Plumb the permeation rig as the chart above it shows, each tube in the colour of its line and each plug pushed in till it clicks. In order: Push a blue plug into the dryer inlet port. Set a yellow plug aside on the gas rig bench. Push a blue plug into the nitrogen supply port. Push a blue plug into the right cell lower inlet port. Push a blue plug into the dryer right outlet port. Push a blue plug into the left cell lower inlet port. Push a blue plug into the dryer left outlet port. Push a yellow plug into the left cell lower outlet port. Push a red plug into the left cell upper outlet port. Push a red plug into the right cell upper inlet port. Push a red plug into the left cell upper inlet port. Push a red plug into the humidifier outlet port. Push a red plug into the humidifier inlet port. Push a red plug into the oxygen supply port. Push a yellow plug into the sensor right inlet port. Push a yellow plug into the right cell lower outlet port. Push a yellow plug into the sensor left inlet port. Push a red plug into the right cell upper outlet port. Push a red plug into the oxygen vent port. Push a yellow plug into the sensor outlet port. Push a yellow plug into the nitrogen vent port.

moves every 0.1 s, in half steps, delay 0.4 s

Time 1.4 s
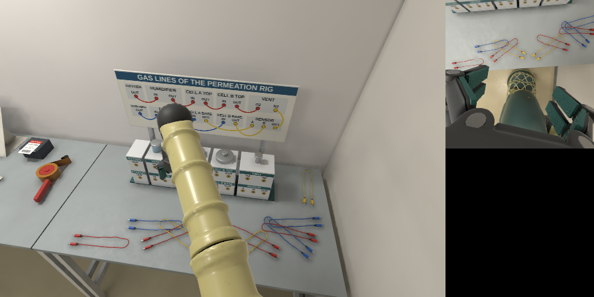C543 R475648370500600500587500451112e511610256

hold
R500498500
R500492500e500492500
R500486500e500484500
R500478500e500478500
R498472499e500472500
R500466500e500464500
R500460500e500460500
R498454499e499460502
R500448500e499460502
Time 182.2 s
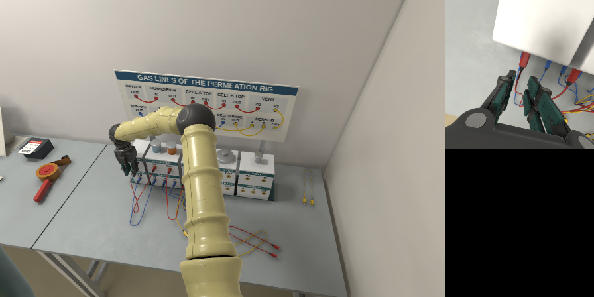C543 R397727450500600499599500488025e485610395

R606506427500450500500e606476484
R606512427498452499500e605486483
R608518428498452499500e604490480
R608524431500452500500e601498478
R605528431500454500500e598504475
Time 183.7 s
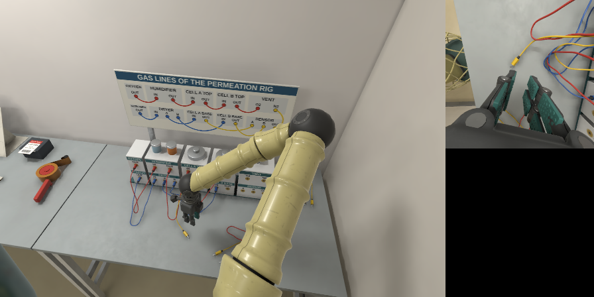C543 R477741393498600501541500591025e562600375

R589534439498456499500e571518441
R585536441498458499500
R573534452501464498500
R556530462501472498500
R535522476500482497500
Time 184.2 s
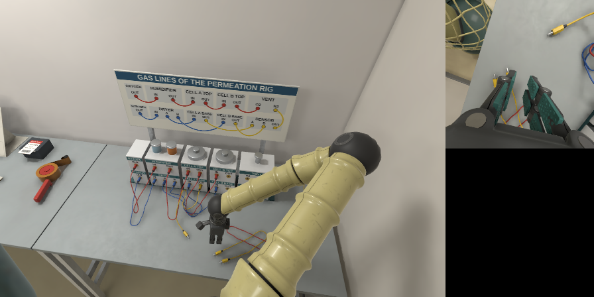C543 R501749377496600501502499600025e587606359

R517516490500490497500e504502498
R507510498e503506500
hold
hold
hold
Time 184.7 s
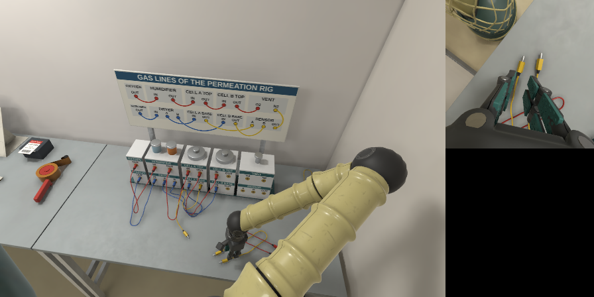C543 R518758364495600499472499596025e598609348

hold
hold
hold
R498508499
R498518499
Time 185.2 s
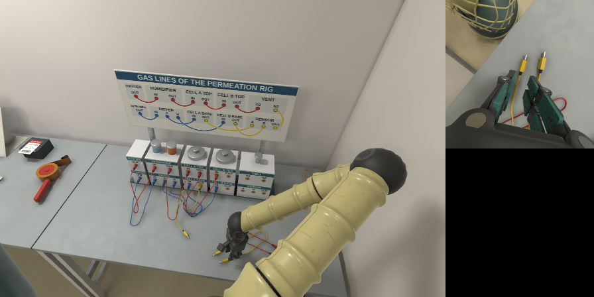C543 R519759364496600499470500595025e598610347

R498530499
R500540497
R498540499e499538514
R498532499e500532510
R498520499e501520506
R498510499e502512501
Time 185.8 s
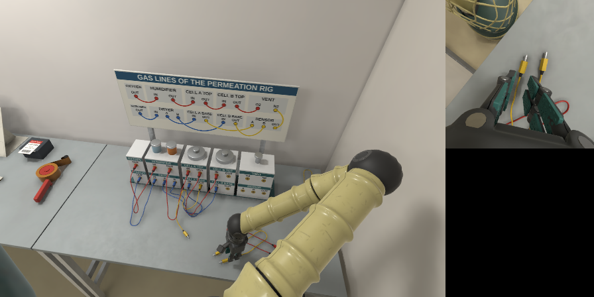C543 R519763364496600499470500596025e598614349

R500506500e503508500
R500506500499500502475e504508498
Re505506496
hold
hold
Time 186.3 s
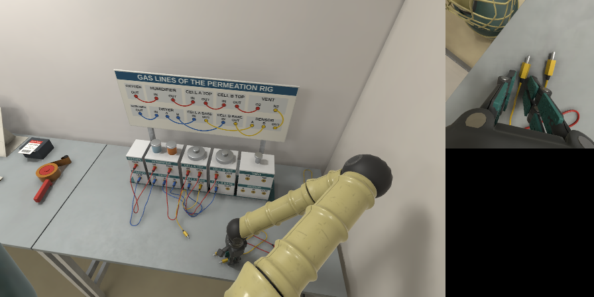C543 R519770364496600499470500595025e597620352

R497506500502500501500
hold
hold
R499496502
R499484502
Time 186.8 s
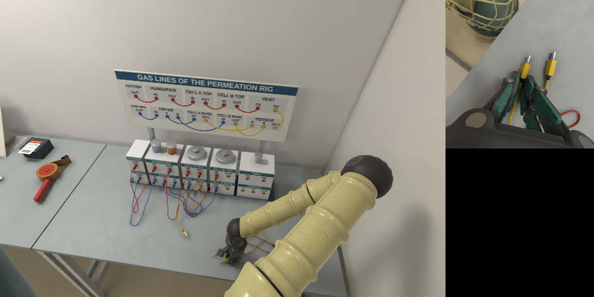C543 R519770364496600498470501595013e598620352

R505472504500508500500
R510462510500520500500
R519464519498534499500
R525470526498546499500e529492457
R531478535498558499500e536508452
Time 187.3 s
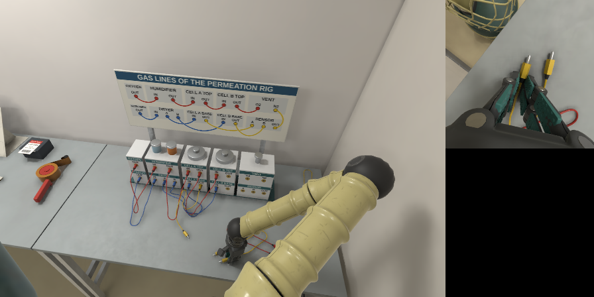C543 R519769364496600499470500595013e598619351

R532486538500560500500e531516458
R519494524501538498500
R505500506501514498500
hold
hold
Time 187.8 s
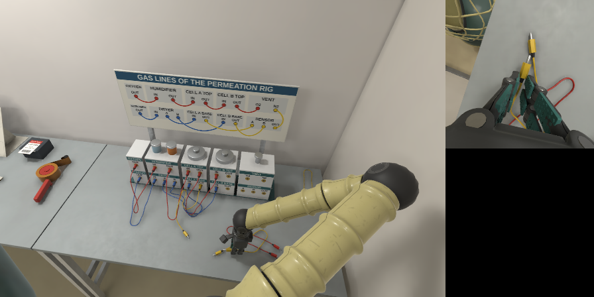C543 R525760370495600500506501600013e606616339

R498498499
Re480474520
Re459450539
Re450444545
Re447444545
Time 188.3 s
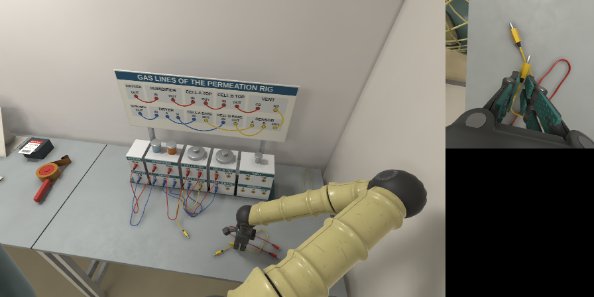C543 R528760373496600501524500597013e608618337

Re446448542
Re445452541
Re440454541
Re439458539
Re440462538
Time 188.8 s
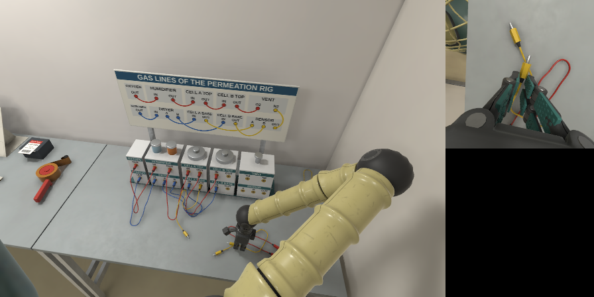C543 R528760373496600501523500597013e598606346

Re440466535
Re441470533
Re443472530
Re447476528
Re448480526
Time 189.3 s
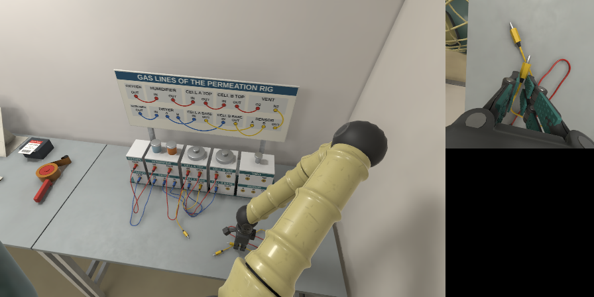C543 R528760373496600501523500597013e582595357

Re457484521
R500500497
hold
hold
hold
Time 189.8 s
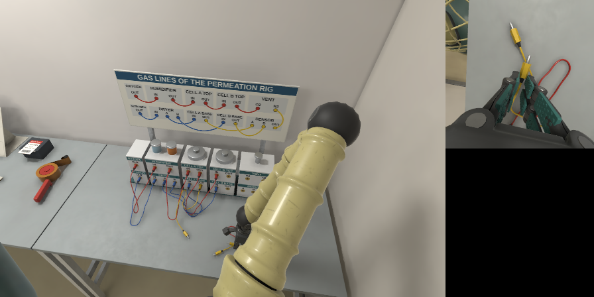C543 R528760373496600501523500597013e568588365

hold
R511494518500528500500
R526490536500558500500
R532490548499568502500
R528490556500568500500
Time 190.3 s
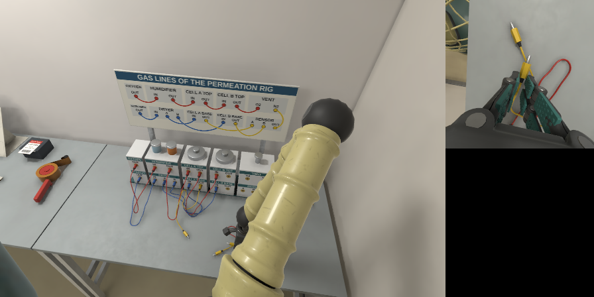C543 R528760373496600501523500597013e565587366

R527490565498568499500
R528490573498568499500
R528488580500568500500
R528490583500568500500e527514490
R528490583500566500500e528520493
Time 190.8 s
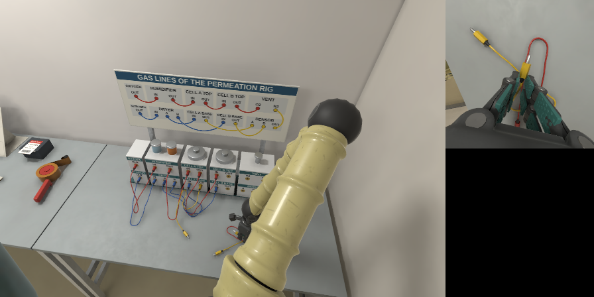C543 R534758383496600503566500575013e568585363

R526492586501564498500e517520500
R520494584501554498500e507522508
R514498575502540501500e502524511
R512500561503526500500e501522513
R512502548501516498500e502520511
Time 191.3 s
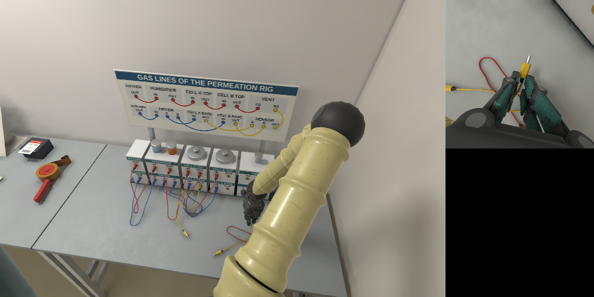C543 R542755404499600503598501520013e571588362

R506504532e500514507
R501504518e499510504
Re499502502
hold
hold
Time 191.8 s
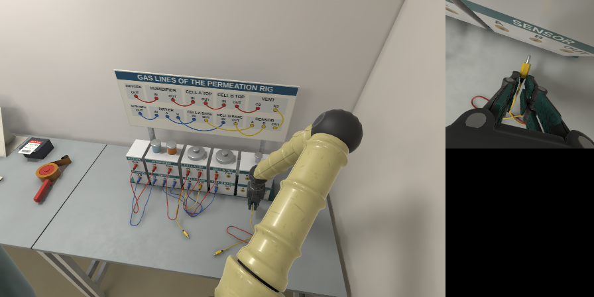C543 R547755424501600503599500485013e573594365

hold
hold
hold
hold
R497498500
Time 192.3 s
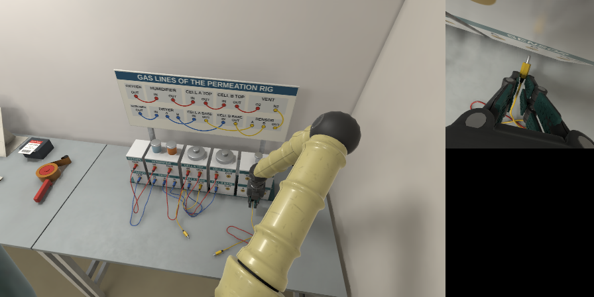C543 R547756426501600504599500485013e573596365

R497498500
hold
hold
hold
hold
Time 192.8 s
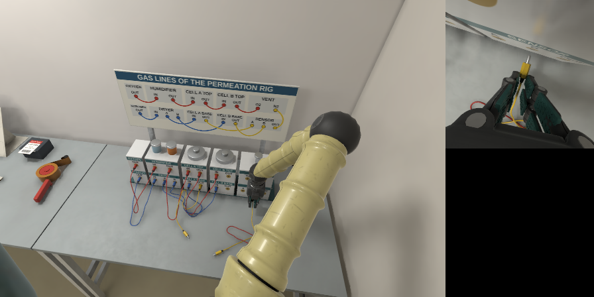C543 R547756426501600504599500485013e573596366

hold
R501500506504502501500
R501500513507502500500
R501498516
R501498516
R501500516501500498500
R503500517
R502500521503500500500
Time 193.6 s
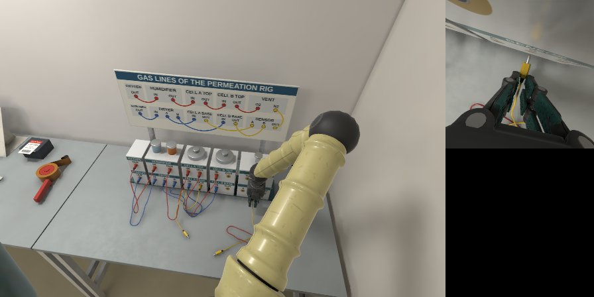C543 R547756427500600506599500484013e572595366

R503498522
R503498520
R501500513
R498500506
R497500500500500500500
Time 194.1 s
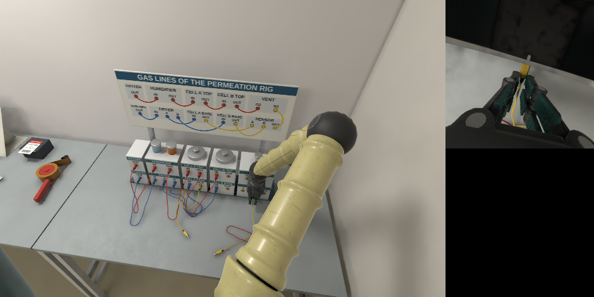C543 R548756431501600507599500484013e572597367

R497498498
hold
R500500497
hold
R498500499500500500515
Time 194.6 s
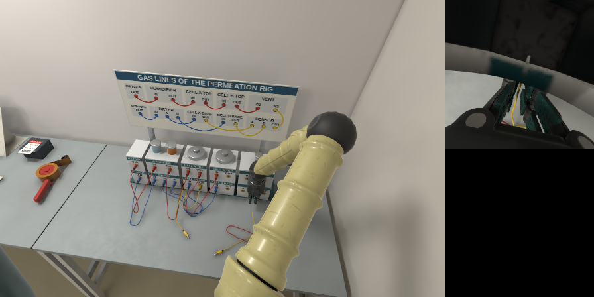C543 R548756432501600507599500484013e572597367

R498500499500500500512
hold
R498498499
R498496496
R497492490
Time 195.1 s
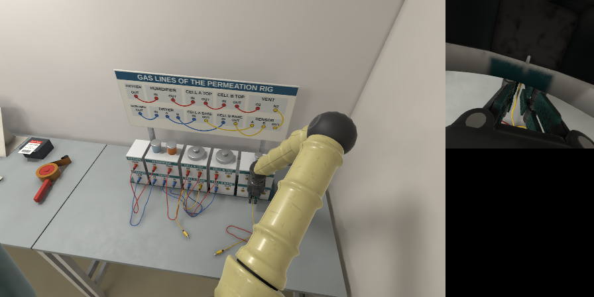C543 R548756432501600507599500484014e572597367

R496486485
R493478470500494500500
R489474454498486499500e507468478
R482476440500472500500e509468474
R476484428500460500500e511470476
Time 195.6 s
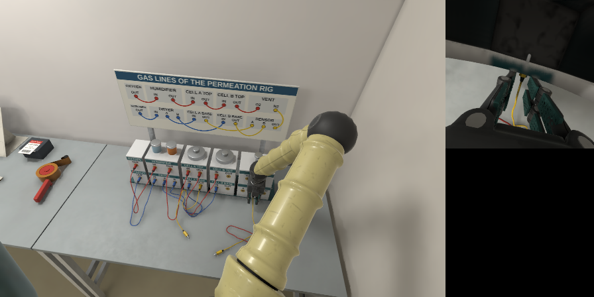C543 R548756431501600507599500484026e572596367

R471494421498446499500e511478478
R468502422498436499500e510488483
R466508421498432499500e508492489
R464508424498432499500e502494494
R465508427498430499500e496494499
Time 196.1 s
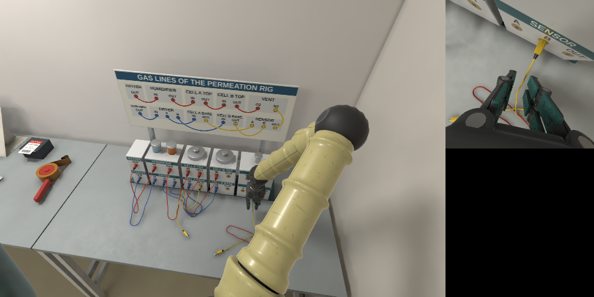C543 R544750418499600507600500504026e573588361

R465508432498432499500e492496504
R462506440500432500500e486496509
R462508447500432500500e478498516
R460508453498430499500e469498522
R460508460498430499500e458496526
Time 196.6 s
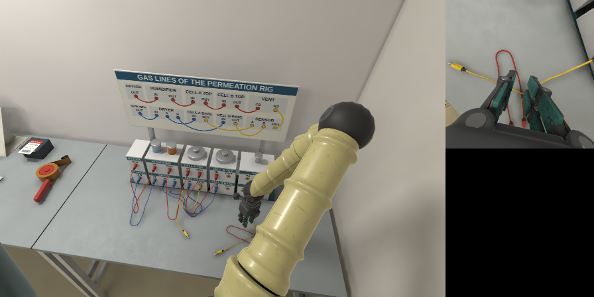C543 R536752399497600505582500558026e573584359

R459508465498432499500e450496530
R456506465500432500500e447496531
R458508466500436500500e450500530
R461510469500440500500e456506530
R466514475500452500500e467512525
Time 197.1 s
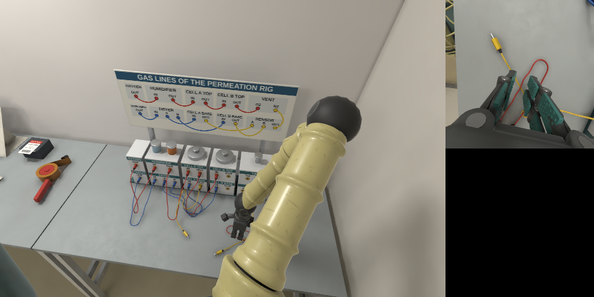C543 R525754383495600501522500598026e565583364

R476514482501466498500e480516520
R486512489500480500500e492514511
R494510495e500512507
Re503508502
hold
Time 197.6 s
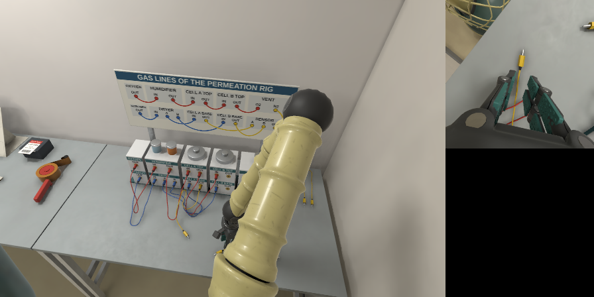C543 R514757375496600498465500594026e554585372

hold
hold
hold
R500508500
R500518500
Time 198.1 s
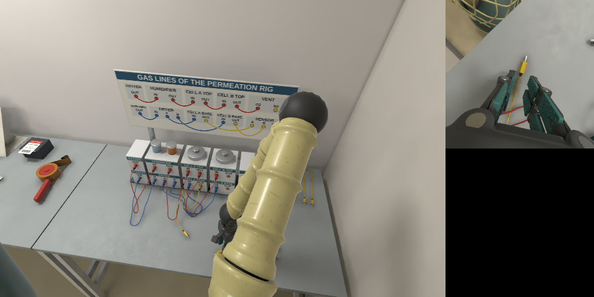C543 R512759374496600498457500590026e553587374

R501530498
R501540498
R500538500
R500532500
R500520500
R498510499
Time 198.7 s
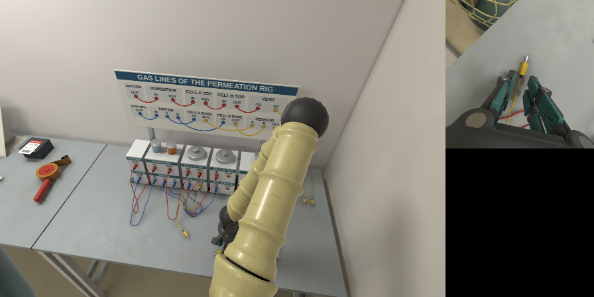C543 R512763374496600498457500590026e555592375

R498506499
R498506499502500501490
R498506499502500501490
R499504502499500502476
R499504502499500502500
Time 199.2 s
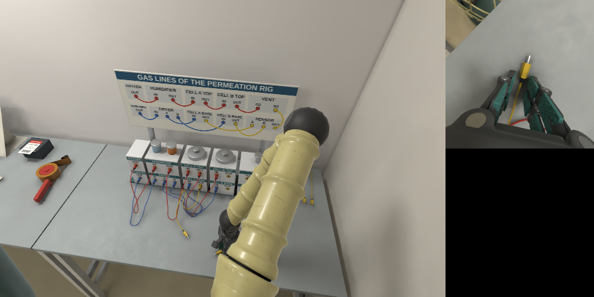C543 R512770374497600498457500590026e559600377

hold
hold
hold
hold
R500494500
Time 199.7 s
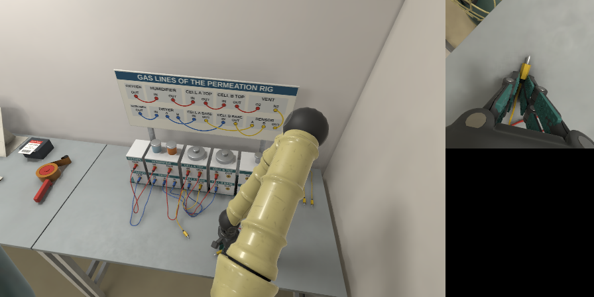C543 R512770374497600498457501590013e559601377

R499482502
R501468506500508500500
R504458511500520500500
R509456522500534500500
R512460531500548500500
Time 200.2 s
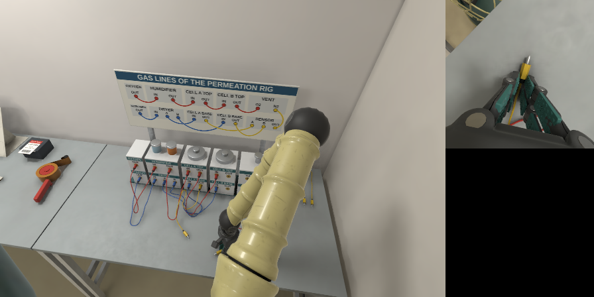C543 R512769374496600498457500590013e560600376

R514468542498558499500e504470481
R514476548498566499500e513480482
R513478547500568500500e521490481
R510476547500568500500e528494479
R510476547500570500500e523496482
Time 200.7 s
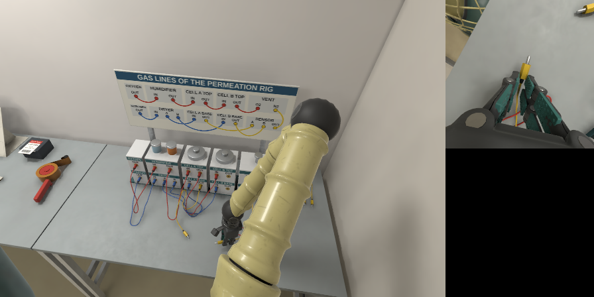C543 R515759380496600500486500599013e561590371

R507476548500570500500e515496486
R504474552500568500500e507492490
R497470555500568500500e496488495
R491466556500568500500e488484499
R487466555500568500500e480484503
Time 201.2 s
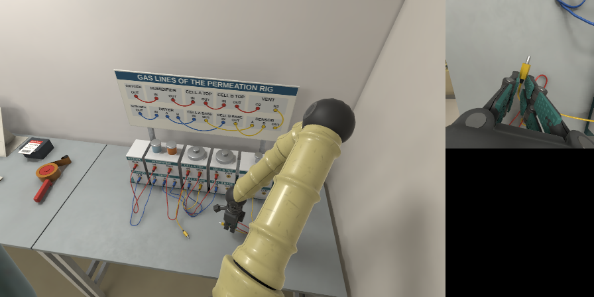C543 R518753393496600502550500587013e566587366

R483474557500568500500e468488513
R481488563500568500500e458494524
R481508563500562500500e452508534
R485522561500554500500e453520537
R491532556502540501500e463530537
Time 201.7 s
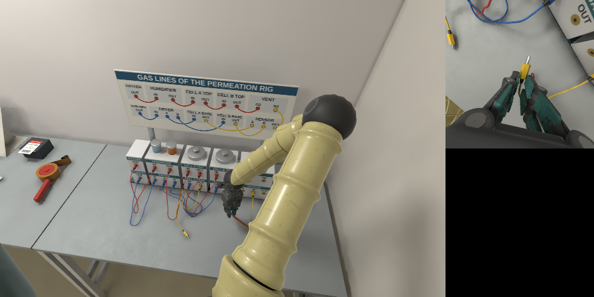C543 R517745407498600503590500544013e565584364

R496536549502526501500e475536534
R500536537503514500500e485536527
R500532530e490534520
R500522520e495522514
R499510512e500514507
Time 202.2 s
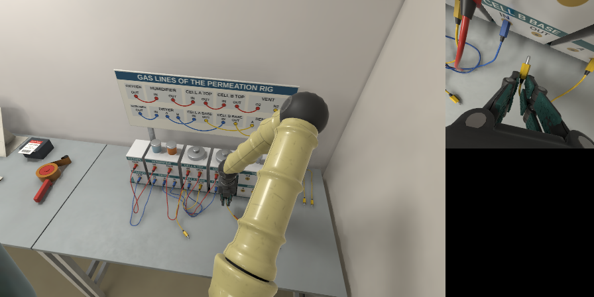C543 R513749425500600503599500489013e553587373

R502504504500500500500e500506503
Re500502500
hold
hold
hold
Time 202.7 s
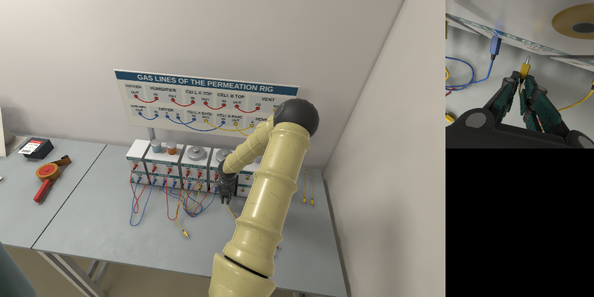C543 R514756431501600504599500485013e551595378

R500498507500502500500
R504498515497504500500
R504500518
R501500516502500501500
R500500510508500499500
R500500507511500498500
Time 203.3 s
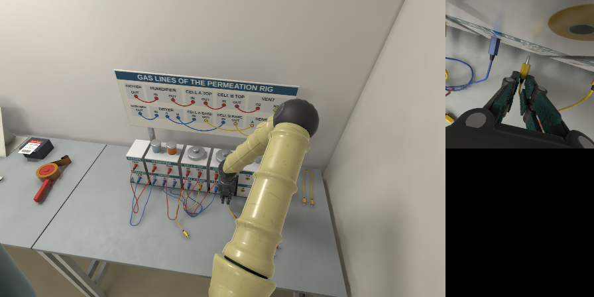C543 R514756432501600504599500484013e551595379

R500498510508500499500
R502498514506500499500
R503500517
R502500521
R503500520
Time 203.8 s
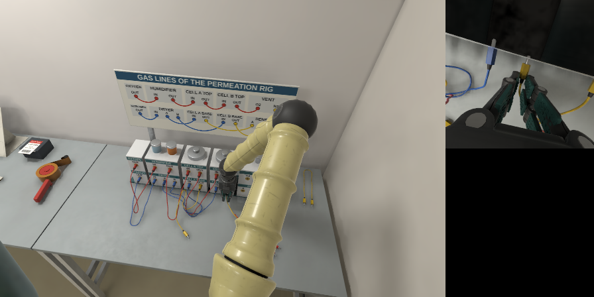C543 R515756435501600507599500483013e550596379

R502500511
R501498506
R501498498
R500498497
hold
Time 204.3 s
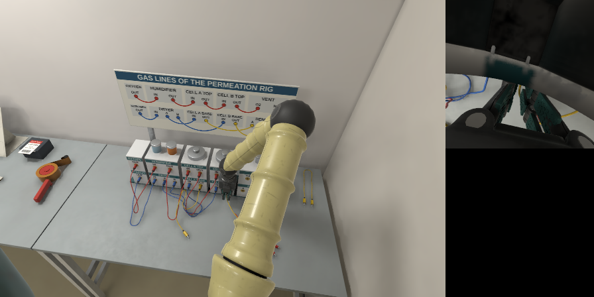C543 R515756438501600508599500484013e550597380

hold
R500498497498500499514
R500498497498500499512
hold
hold
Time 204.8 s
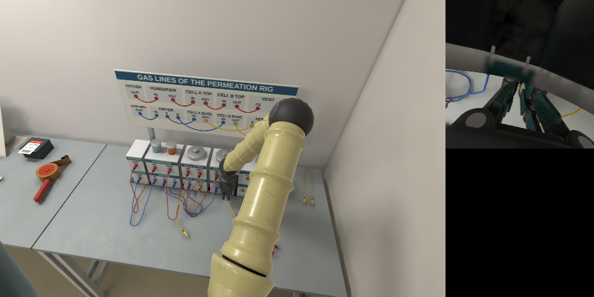C543 R515756438501600509599500484013e549596380

R498496496
R498490489
R492478477500504500500e498474489
R483466463500512500500e488458486
R472456454499524502500e466444485
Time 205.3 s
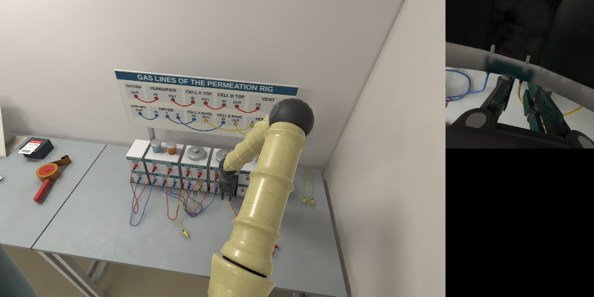C543 R515756437502600508599500484026e549596380

R455450450497540500500e442436487
R443448453494554501500
R432448457494566501500
R432452460495572504500
R431452462495572504500e429448482
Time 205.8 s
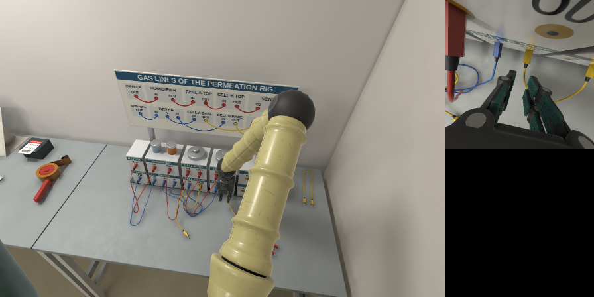C543 R511749430501600508597501474026e545586377

R433456463495574504500e435454480
R436464465495574504500
R438482467496572505500
R439500468498572506500
R442520467498572506500
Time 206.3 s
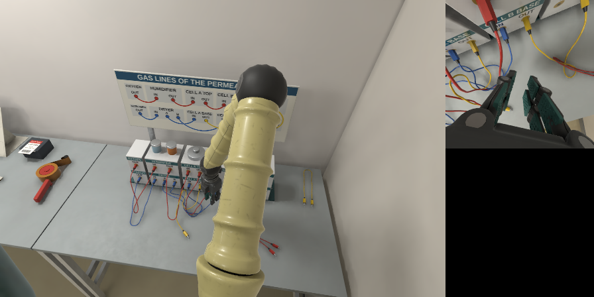C543 R494736419503600503564501423026e523569373

R445536467498574506500e421514514
R448546466499574504500e421524516
R450548466501572506500e419526512
R453546466501570506500e417528508
R459544468502564504500e420530508
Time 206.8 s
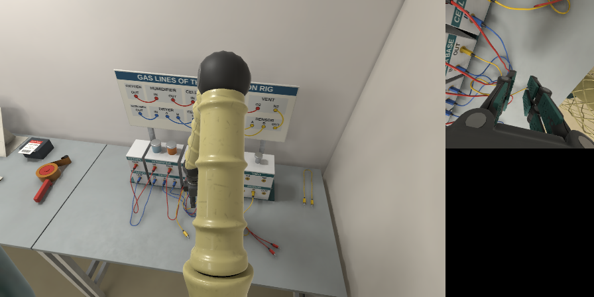C543 R477733410500600500499500400026e500563371

R469546475503550502500e437534511
R479548482503536502500e458540516
R488546489502522501500
R496540495
R498532499
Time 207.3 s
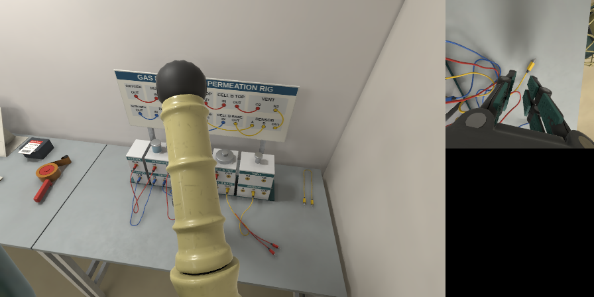C543 R464746401497600503437500422026e477570374

R500520500
R500510500
hold
R498500499
hold
